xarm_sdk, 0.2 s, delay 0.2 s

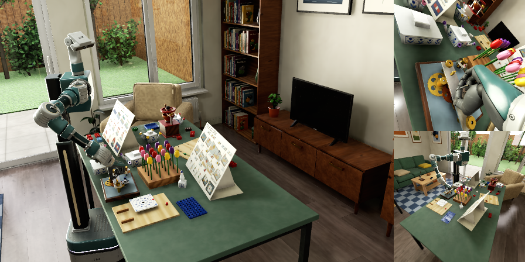R 231 -440 829, -2 0 -100, 59 81 -1, 1, tips 18 34 107, 19 56 107, 6 44 66, -10 42 59, -21 41 53. Base. Camera 418 -2178 1787, 14 91 -38, 98 -17 -4
arm.set_servo_cartesian([231.1, -440.1, 828.6, -179.5, -1.1, 144.0])
arm.set_gripper_position(13)
arm.move_thumb(17.5, 33.9, 106.5)
arm.move_index(18.9, 56.3, 107.5)
arm.move_middle(6.5, 44.4, 66.3)
arm.move_ring(-10.0, 41.6, 58.7)
arm.move_little(-21.3, 40.8, 53.3)
base.move(0.0, 0.0, 0.0)

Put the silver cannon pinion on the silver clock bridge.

arm.set_servo_cartesian([230.1, -440.7, 819.9, -179.6, -1.0, 144.0])
arm.set_gripper_position(0)
arm.move_thumb(17.9, 36.2, 104.9)
arm.move_index(19.4, 53.0, 105.9)
arm.move_middle(6.5, 44.5, 66.3)
arm.move_ring(-10.1, 41.9, 58.4)
arm.move_little(-20.7, 40.8, 53.2)
